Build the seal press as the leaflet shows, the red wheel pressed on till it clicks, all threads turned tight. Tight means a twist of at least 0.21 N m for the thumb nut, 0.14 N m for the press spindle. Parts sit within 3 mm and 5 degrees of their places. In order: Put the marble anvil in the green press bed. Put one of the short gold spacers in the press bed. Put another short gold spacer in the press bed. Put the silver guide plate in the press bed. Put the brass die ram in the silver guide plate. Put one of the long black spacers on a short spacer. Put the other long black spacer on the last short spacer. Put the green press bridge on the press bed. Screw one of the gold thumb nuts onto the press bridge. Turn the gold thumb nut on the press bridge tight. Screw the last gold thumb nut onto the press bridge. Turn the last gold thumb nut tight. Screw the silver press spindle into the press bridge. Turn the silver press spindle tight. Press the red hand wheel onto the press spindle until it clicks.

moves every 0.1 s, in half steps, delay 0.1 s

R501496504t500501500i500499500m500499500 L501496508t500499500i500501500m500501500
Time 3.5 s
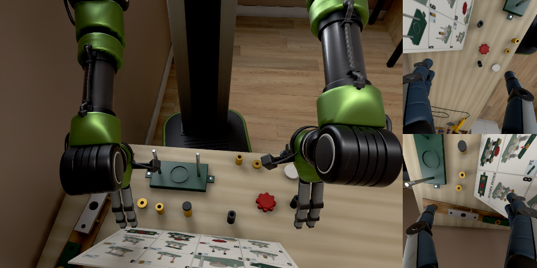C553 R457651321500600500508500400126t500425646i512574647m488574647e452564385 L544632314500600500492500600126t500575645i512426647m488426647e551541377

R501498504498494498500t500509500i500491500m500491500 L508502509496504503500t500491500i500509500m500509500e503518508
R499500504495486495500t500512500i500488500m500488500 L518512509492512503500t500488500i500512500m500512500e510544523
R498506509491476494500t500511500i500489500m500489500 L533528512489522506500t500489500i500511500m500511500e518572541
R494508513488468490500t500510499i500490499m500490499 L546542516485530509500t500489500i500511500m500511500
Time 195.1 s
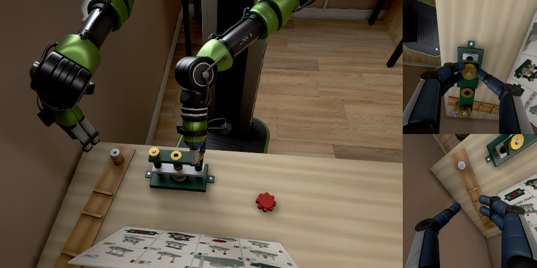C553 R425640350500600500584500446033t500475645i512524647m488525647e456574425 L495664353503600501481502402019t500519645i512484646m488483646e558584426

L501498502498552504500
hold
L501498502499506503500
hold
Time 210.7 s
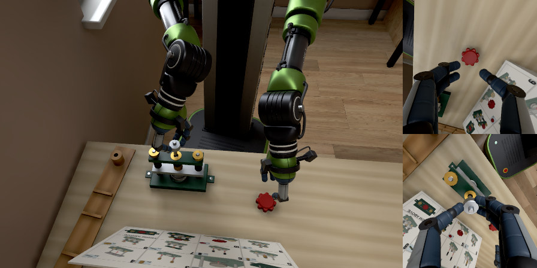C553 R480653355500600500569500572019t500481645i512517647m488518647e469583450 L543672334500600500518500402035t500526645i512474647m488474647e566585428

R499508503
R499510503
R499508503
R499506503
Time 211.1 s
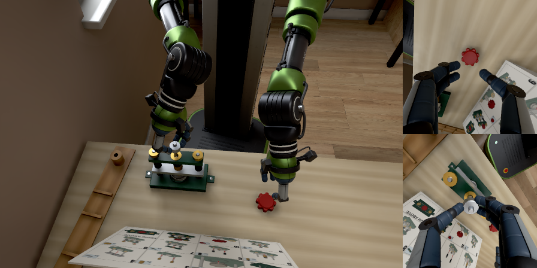C553 R480655355499600500569500572019t500481645i512517647m488518647e469583449 L543672334500600500518500402035t500526645i512474647m488474647e566585428

hold
hold
hold
R498512501
R497526499t500513495
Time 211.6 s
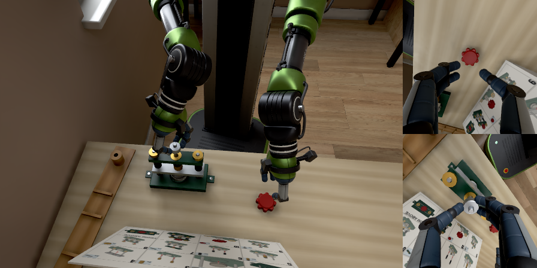C553 R480656355499600500569500572019t500481645i512517647m488518647e469583449 L543672334500600500518500402035t500526645i512474647m488474647e566585428

R497532499i500488496m500488496
R498526501499504498500t500513496i500489496
R498514501499522498500t500512496
R499506503500550500500
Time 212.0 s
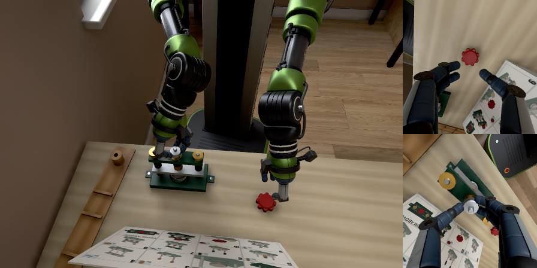C553 R479661355500600500570500572019t500481645i512517647m488519647e469582448 L543672334500600500518500402035t500526645i512474647m488474647e566585428

R498500501500588500500
R498500501500618500500
R499500503500638500500
R499500503501644502500
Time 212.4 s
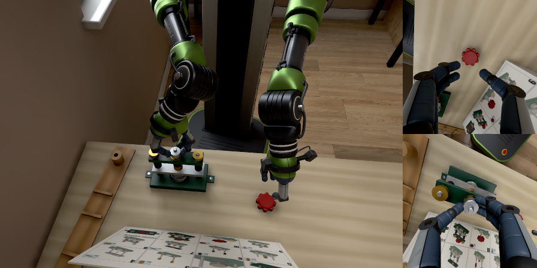C553 R479662355501600500596499528019t500481645i512517647m488518647e472580441 L543672334500600500518500402035t500526645i512474647m488474647e566585427

R499500503501646502500
R499500503501646502500
R499498503503646501500
R498498501503648501500
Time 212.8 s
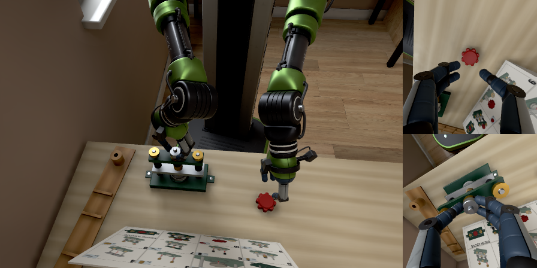C553 R480662355501600499584499445019t500481645i512517646m488518646e475573426 L543672334500600500518500402035t500526645i512474647m488474647e566585427

R498498501503648501500
R499498503502648499500
R499498503502646499500m500490497
R499498503502646499500
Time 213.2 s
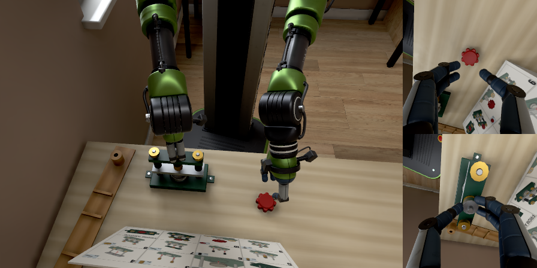C553 R480662355500600499513499401020t500481645i512516646m488518646e472568416 L544672334500600500518500402035t500526645i512474647m488474647e566585428

R498498501502646499500
R499498503501648497500
R499498503499648498500
R499498503499648498500
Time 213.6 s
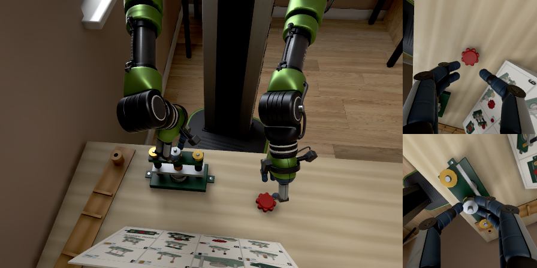C553 R480662355499600500433499426020t500481645i512516646m488518646e466571420 L543672334500600500518500402035t500526645i512474647m488474647e566585428

R499500503499648498500
R499500503499648498500
R499498503499648498500
R499498503499646498500
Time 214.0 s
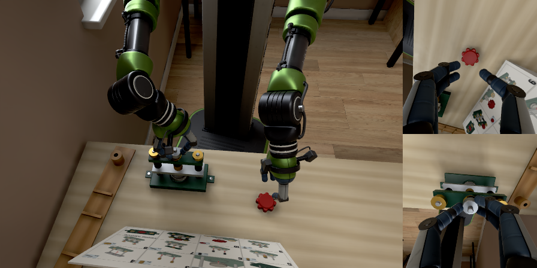C553 R480662355499600500400499503020t500481645i512516646m488518646e463579436 L543672334500600500518500402035t500526645i512474647m488474647e566585428

R498500501497640499500
R499500503497634499500
R499498503497622499500
R499498503497608499500
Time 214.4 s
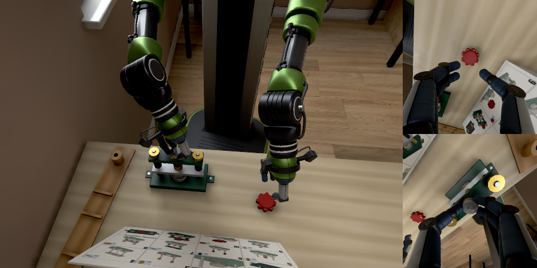C553 R480662355499600501434498575020t500480645i512516646m488518646e464583450 L543672334500600500518500402035t500526645i512474647m488474647e566585428

R500498500496578500500
R500498500496544500500
hold
hold
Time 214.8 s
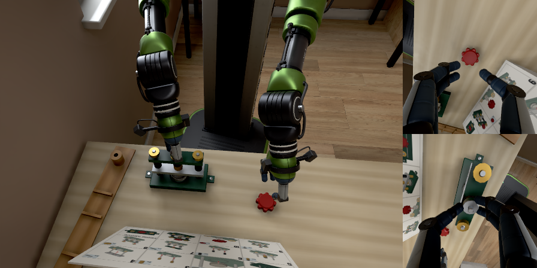C553 R480662355500600500471500596020t500481645i512516646m488518647e465584454 L543672334500600500518500402035t500526645i512474647m488474647e566585428

hold
R501498502500496500500t500511496i500491497m500491497
R501498502500490500500t500505499i500496499m500496499
R501498502500470500500t500499500i500501500m500501500
R501496502500446500500t500498500i500501500m500502500
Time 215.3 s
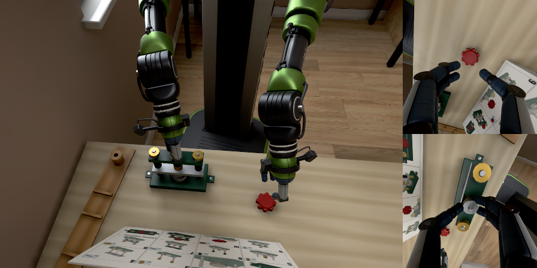C553 R480662355500600500470500595020t500481645i512517647m488518647e465584455 L543672334500600500518500402035t500526645i512474647m488474647e566585428

R501496502500416500500t500497500i500502500m500503500
R502496503500392500500t500496500i500503500m500504500
R501496502499374498500t500495500i500506500m500505500
R501496502499364498500
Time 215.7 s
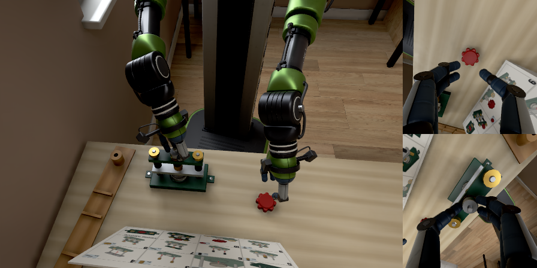C553 R480661355499600501434499575026t500477646i512519647m488521647e464583451 L543672334500600500518500402035t500526645i512474647m488474647e566585428

R501494502499358498500t500498500
R501496502499356498500
R499496503502354499500
R499498503502354499500
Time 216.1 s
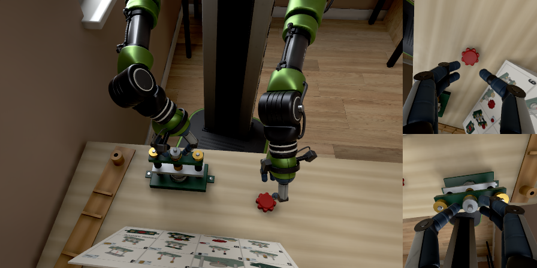C553 R480661355499600499400499503034t500474646i512524647m488525647e463580439 L543672334500600500518500402035t500526645i512474647m488474647e566585428

R499498503503354501500
R499498506501354502500
R498496504501354502500
R499496506501354502500
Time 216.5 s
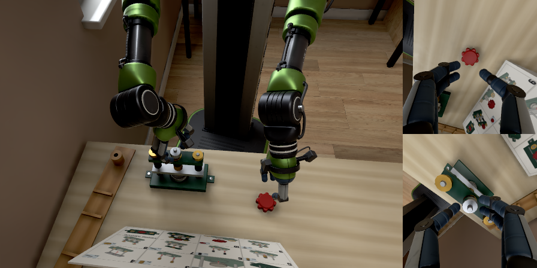C553 R480661355500600499433499425034t500474646i512525647m488525647e465573423 L543672334500600500518500402035t500526645i512474647m488474647e566585428

R499496503501356502500
R498498504501356502500
R498498501501356502500
R498500504503354501500
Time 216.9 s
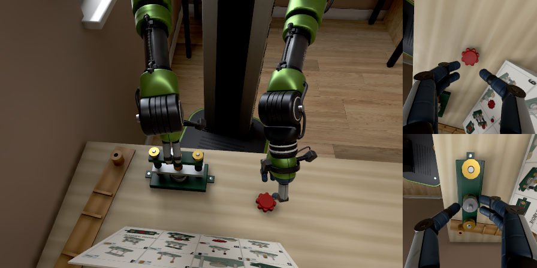C553 R480661355500600499513499401034t500474646i512525647m488525647e471568416 L543672334500600500518500402035t500526645i512474647m488474647e566585428

R499498503501354502500
R499498503500354500500
R498498501498356501500
R497498502498356501500
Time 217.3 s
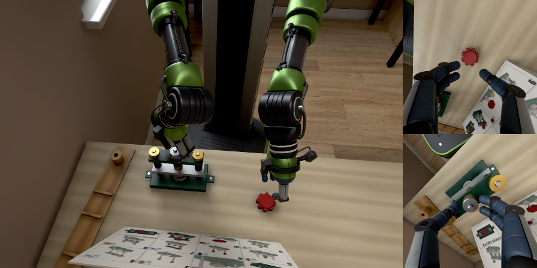C553 R480661355501600500584499446034t500474646i512525647m488525647e475572423 L543672334500600500518500402035t500526645i512474647m488474647e566585428

R498498501499356503500
R498498501498354501500
R501500502498354501500
R501500502500354500500
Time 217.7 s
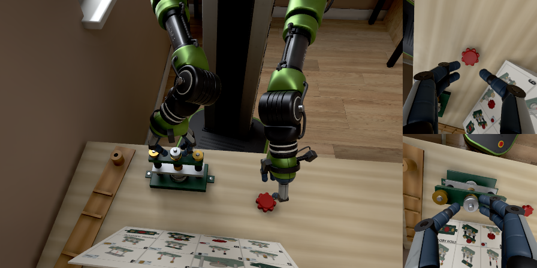C553 R479661355500600501596499528034t500474646i512525647m488525647e473579438 L543672334500600500518500402035t500526645i512474647m488474647e566585428

R501500502498362501500
R501500502497372499500
R500500500496390498500
R500500500496406498500
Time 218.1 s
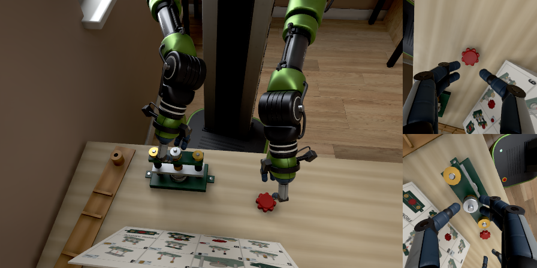C553 R480661355499600502544499590034t500474646i512525647m488525647e468583451 L543672334500600500518500402035t500526645i512474647m488474647e566585428

R499500498497436499500
R498500501497464499500
hold
hold
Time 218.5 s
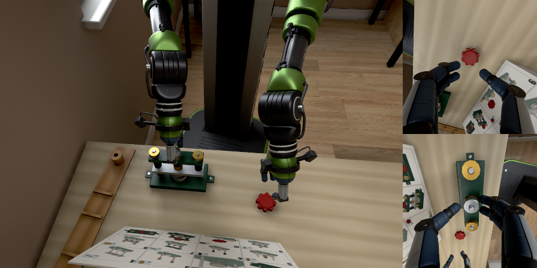C553 R480661354499600500501500600034t500474646i512525647m488525647e466584455 L543672334500600500518500402035t500526645i512474647m488474647e566585428

hold
R499498503502504499500t500502500i500497500m500498500
R499498503502506499500t500505500i500494500m500495500
Rt500505500m500495500
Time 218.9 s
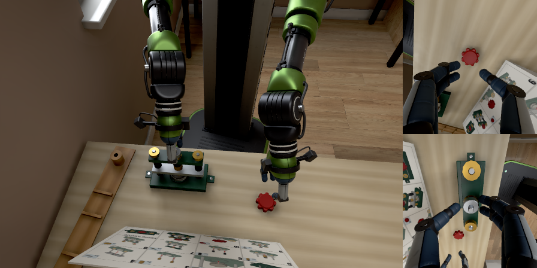C553 R480661355500600500500500600033t500474646i512524647m488524647e466584455 L543672334500600500518500402035t500526645i512474647m488474647e566585428

R499500503500504500500t500505500i500494500m500495500
R499500503500506500500t500505500i500494500m500495500
R499500503500512500500t500505500i500497500m500494500
R499498503500524500500t500502499i500497499m500498499
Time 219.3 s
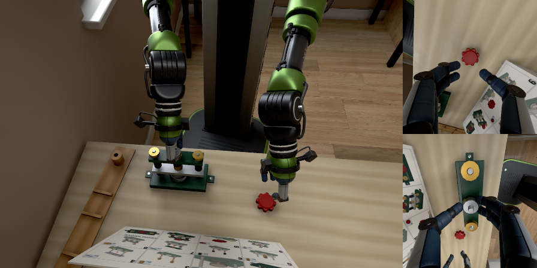C553 R480661355500600500504500600022t500480646i512518647m488520647e466584455 L543672334500600500518500402035t500526645i512474647m488474647e566585428

R499500503500542500500t500507497i500494497m500495498
R499500503500572500500t500512495i500490496m500491496
R499500503501598502500t500513495i500490496m500490496
R499498503501620502500t500513495m500490497
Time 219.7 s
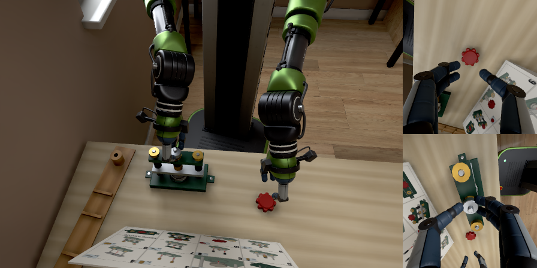C553 R479662355501600501532499595020t500481645i512516646m488518646e467584454 L543672334500600500518500402035t500526645i512474647m488474647e566585428

R499498503499634503500
R499498503498640501500
R499498503498642501500
R499498503500642500500
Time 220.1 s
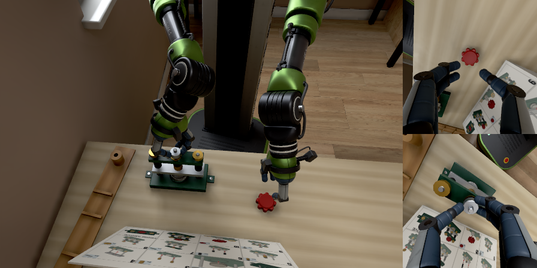C553 R479662355501600500589499545019t500481645i512516646m488519646e471581444 L543672334500600500518500402035t500526645i512474647m488474647e566585428

R498498501501644502500
R498498501501644502500
R498498501501644502500
R499498503500642500500
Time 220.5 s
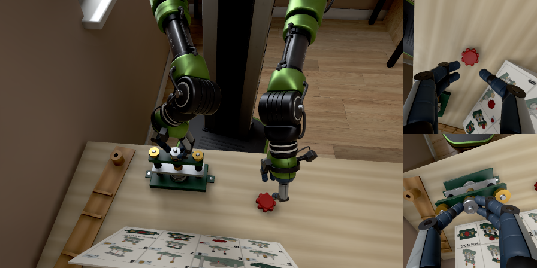C553 R480662355500600499593500463020t500481645i512517646m488519647e475575429 L544672334500600500518500402035t500526645i512474647m488474647e566585428

R498498501502642499500
R497498502501644497500
R497498502501644497500
R498498504499644498500
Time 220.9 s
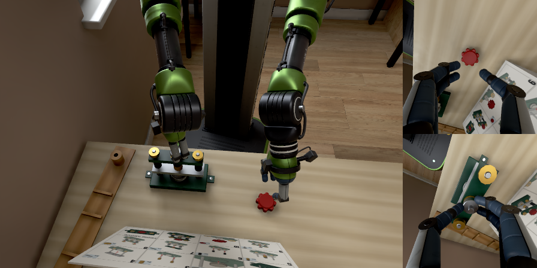C553 R480662356500600499534499406020t500481645i512517646m488519647e473568417 L544672334500600500518500402035t500526645i512474647m488474647e566585428

R498498501501644497500
R497498502501644497500
R497498502501644497500
R497498502499644498500
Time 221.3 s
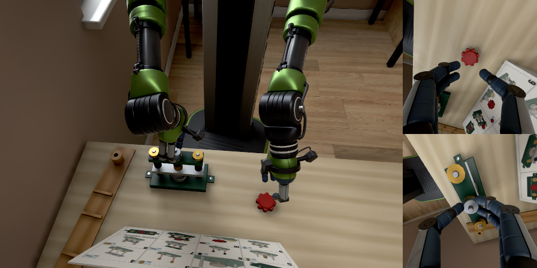C553 R480662355499600500452499412020t500481645i512517646m488519647e468570418 L544672334500600500518500402035t500526645i512474647m488474647e566585428

R497498502499646498500
R497498502499646498500
R498498504498646497500
R498498504496644498500
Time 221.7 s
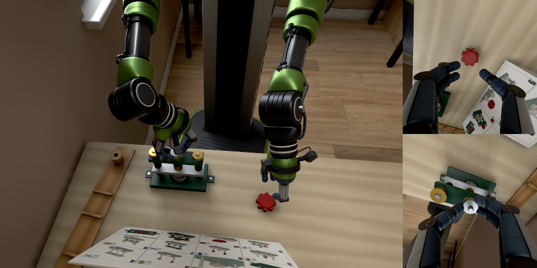C553 R480662355498600501403499478020t500481645i512516646m488518646e464577431 L544672334500600500518500402035t500526645i512474647m488474647e566585428

R498498504496644498500
R498498504497642499500
R498498504497638499500
R498498504497628499500
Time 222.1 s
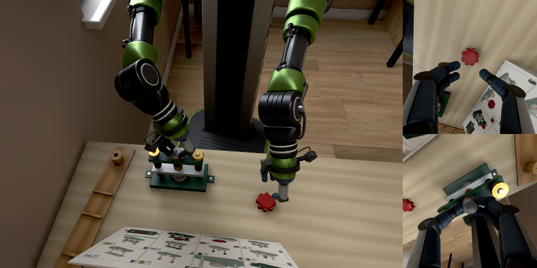C553 R480662355499600502418498558020t500480645i512516646m488518646e464582446 L543672334500600500518500402035t500526645i512474647m488474647e566585428

R499498503496614500500
R499498503494586499500
R501498502494550499500t500513496i500493498
hold
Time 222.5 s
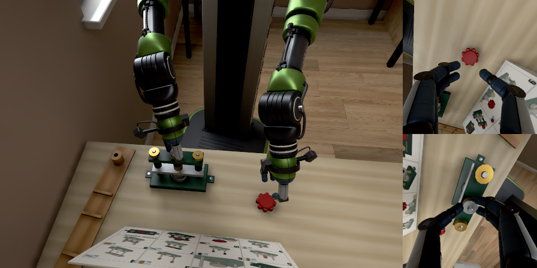C553 R480662355500600501468499595019t500480645i512516646m488518646e465584454 L543672334500600500518500402035t500526645i512474647m488474647e566585428

hold
hold
hold
R501498502498498501500t500506498i500496499m500495498
R501498502500492500500t500499500i500499500m500499500
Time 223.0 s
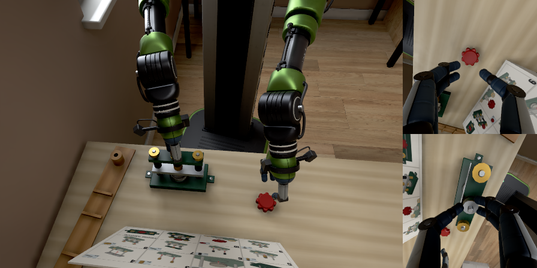C553 R480662355500600500472500596020t500481645i512516646m488518646e465584455 L543672334500600500518500402035t500526645i512474647m488474647e566585428

R501496502500470500500t500498500i500501500m500501500
R501496502500444500500t500497500i500503500m500503500
R501496502500414500500t500497500i500504500m500504500
R501496502499392498500t500495500i500507500m500506500
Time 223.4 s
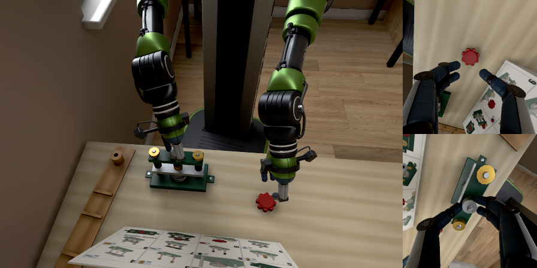C553 R480662355499600501453499588025t500477645i512518647m488520647e465584454 L543672334500600500518500402035t500526645i512474647m488474647e566585428

R501496502499376498500t500495500
R501496502499364498500t500498500
R501496502499358498500
R500496500499356498500t500501500
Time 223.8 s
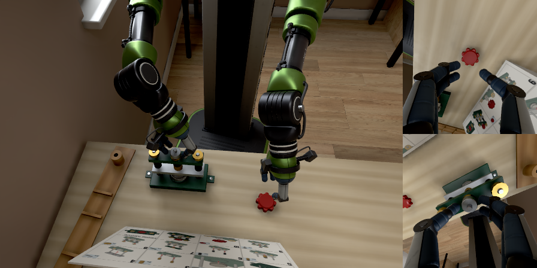C553 R480662355499600501406499534035t500473645i512524647m488525647e464582446 L543672334500600500518500402035t500526645i512474647m488474647e566585428

R501498502501354497500
R499498503502354499500
R500498504502354499500
R498496504501356502500
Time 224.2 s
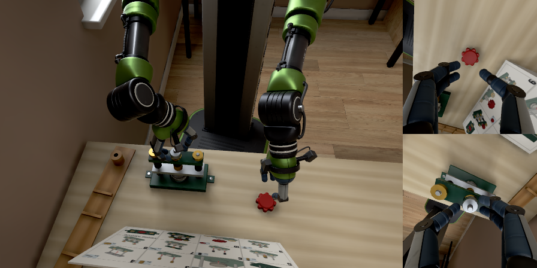C553 R480662355500600499413500451034t500474645i512525647m488525647e464577430 L543672334500600500518500402035t500526645i512474647m488474647e566585428

R498496504501356502500
R498496504501354502500
R498498504501354502500
R499498503501354502500
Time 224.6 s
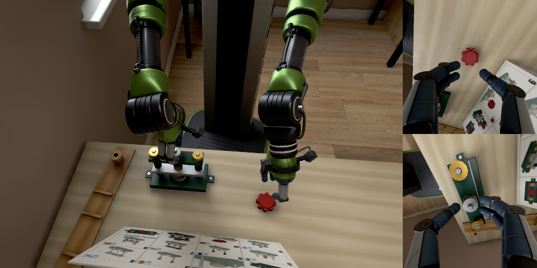C553 R479662355500600499481499402034t500474645i512525647m488525647e468570418 L543672334500600500518500402035t500526645i512474647m488474647e566585428

R499498503501356502500
R499498503501356502500
R499498503500356500500
R498498501500354500500
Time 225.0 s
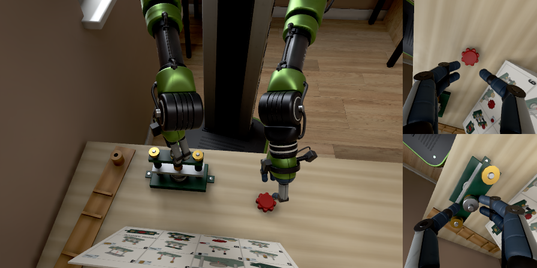C553 R479662355501600499562499421034t500474645i512525647m488525647e473569418 L543672334500600500518500402035t500526645i512474647m488474647e566585428

R497498502501354502500
R497498502499354503500
R499498503498356501500
R499498503498356501500
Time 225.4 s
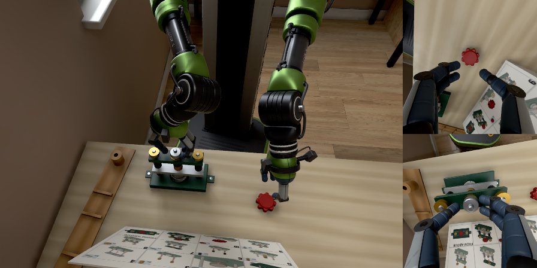C553 R479661355501600500600499496034t500474645i512525647m488525647e474576431 L543672334500600500518500402035t500526645i512474647m488474647e566585428

R501500502498356501500
R501500502498354501500
R500500500497362499500
R500500500499370498500
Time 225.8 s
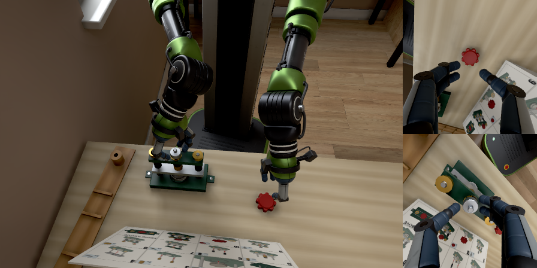C553 R480662355500600501568499573034t500474645i512525647m488525647e470582446 L543672334500600500518500402035t500526645i512474647m488474647e566585428

R500500500497388499500
R500500500497406499500
R500500500497436499500
R497500499497466499500
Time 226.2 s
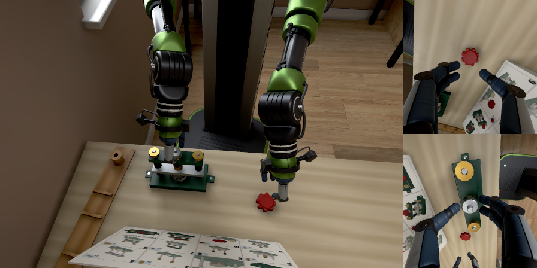C553 R480662355500600501510499600034t500474645i512525647m488525647e467584454 L543672334500600500518500402035t500526645i512474647m488474647e566585428

R498500501
hold
hold
R499498503500502500500t500501500i500498500m500498500
R501500502499504498500t500504500i500494500m500495500
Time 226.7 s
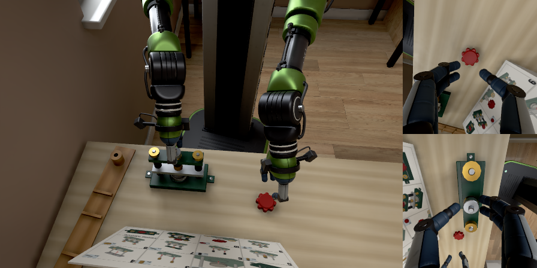C553 R479662354500600500500500600034t500474645i512525647m488525647e466584455 L543672334500600500518500402035t500526645i512474647m488474647e566585428

R501500502499506498500m500495500
Rt500504500i500494500m500495500
R499498503500506500500t500504500i500494500m500495500
R499498503500510500500t500504501i500499500m500499500
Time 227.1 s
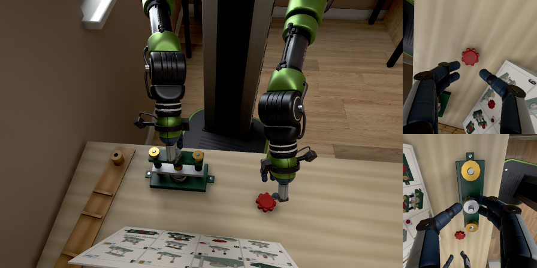C553 R480662355500600500503500600026t500477645i512520647m488521647e466584455 L543672334500600500518500402035t500526645i512474647m488474647e566585428

R501498502500524500500t500504500
R500498500500542500500t500502499i500496499m500497499
R499500503500570500500t500506497i500491497m500492497
R499500503500594500500t500510496i500488496m500488496
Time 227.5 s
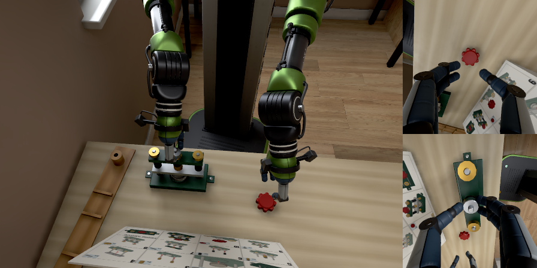C553 R480662355501600500515500599023t500480646i512519647m488520647e466584454 L543672334500600500518500402035t500526645i512474647m488474647e566585428

R499500503500616500500t500512495i500489496
R498498501500630500500
R498498501500640500500
R498498501501642502500t500507498i500493498m500493498
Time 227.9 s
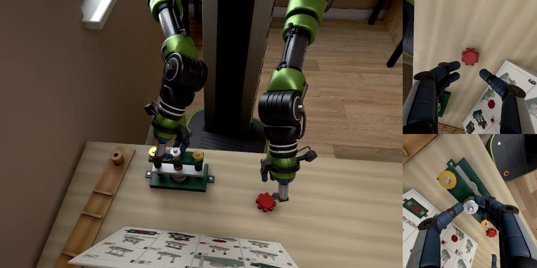C553 R479662355501600500570499572020t500481645i512516647m488518646e469582448 L543672334500600500518500402035t500526645i512474647m488474647e566585428

R499498503501642502500t500508498m500492498
R499498503501642502500t500509497i500491497m500491497
R499498503501644502500t500511496i500490496m500490497
R499498503500644500500i500489496
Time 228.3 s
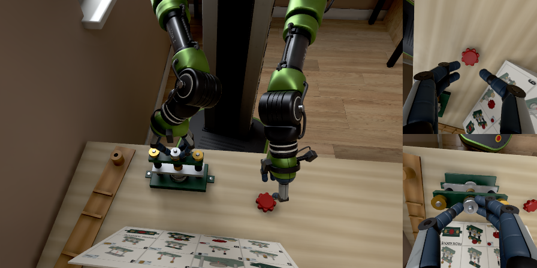C553 R480662355500600499600500496020t500481645i512517647m488519646e474577433 L544672334500600500518500402035t500526645i512474647m488474647e566585428

R499498503500644500500
R498498504502642499500m500490497
R498498504502642499500
R498498504501642497500
